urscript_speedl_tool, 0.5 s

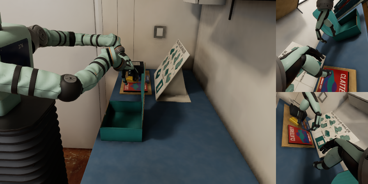R -30 397 985, 15 98 14, 74 -21 64, 39, tips 12 14 105, 17 66 105, 3 66 105. L -53 396 1114, 16 98 -14, -70 21 68, 40, tips 13 -13 105, 18 -66 105, 3 -66 105. Base. Camera 1382, 1 42 91, 100 -2 0

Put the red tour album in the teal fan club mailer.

speedl(in_tool([0.004, 0.010, 0.007, 0.01, 0.00, 0.00]), a=5) # right
rq_move(131) # right
set_thumb([0.000, 0.000, 0.000]) # right
set_index([0.000, 0.000, 0.000]) # right
set_middle([0.000, 0.000, 0.000]) # right
speedl(in_tool([-0.011, 0.005, 0.005, 0.00, 0.01, 0.00]), a=5) # left
rq_move(129) # left
set_thumb([0.000, 0.000, 0.000]) # left
set_index([0.000, 0.000, 0.000]) # left
set_middle([0.000, 0.000, 0.000]) # left
set_base([0.086, 0.188, -0.023])
